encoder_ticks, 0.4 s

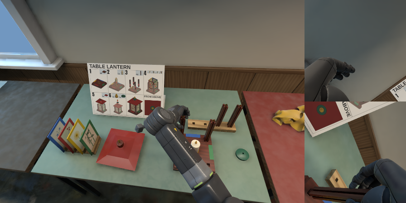R joints 24 52 -24 105 13 -86 24, 470 -466 161, -10 -51 -85, 98 -20 1, 15, tips 16 36 124, 22 66 125, 3 65 124, -12 74 122, -28 76 109. L joints 91 23 -42 98 47 -88 35, 549 62 585, 47 -17 -87, -81 30 -50, 96, tips 15 12 123, 21 -106 124, 4 -106 125, -13 -107 122, -28 -104 102. Torso joints 380. Base. Camera 101 -330 750, 66 -4 -75, -13 -99 -6
2318,2643,1780,3245,2194,1065,2319,15,16,36,124,22,66,125,3,65,124,-12,74,122,-28,76,109,3079,2307,1568,3158,2582,1047,2450,96,15,12,123,21,-106,124,4,-106,125,-13,-107,122,-28,-104,102,380,0,0,2048

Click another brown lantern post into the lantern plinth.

2309,2639,1777,3239,2186,1076,2325,0,16,52,118,21,58,122,4,58,121,-12,75,121,-28,76,109,3079,2308,1567,3158,2582,1047,2450,96,15,12,123,21,-106,124,4,-106,125,-13,-107,122,-28,-104,102,380,0,0,2048
